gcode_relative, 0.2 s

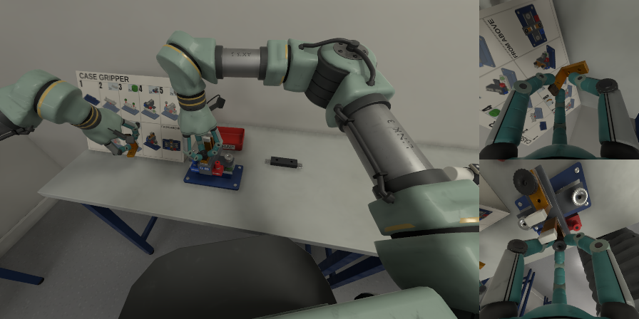R 474 38 158, 0 0 -100, -96 -27 0, 19, tips 0 -17 146, 16 8 146, -15 9 146. L 583 278 148, 52 -5 -85, -85 8 -53, 24, tips 0 26 147, 16 -7 148, -16 -7 148. Base. Camera 106 -10 504, 68 -10 -72, -15 -99 0

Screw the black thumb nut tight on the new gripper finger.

T1 G91 G1 X0.0 Y0.0 Z0.0 A0.0 B0.0 C0.0 S4.2
T1 M100 (thumb) 0.0 -3.3 0.9
T1 M100 (index) 3.2 1.4 1.9
T1 M100 (middle) -3.4 1.8 2.0
T2 G91 G1 X0.0 Y0.0 Z0.0 A0.0 B0.0 C0.0 S9.8
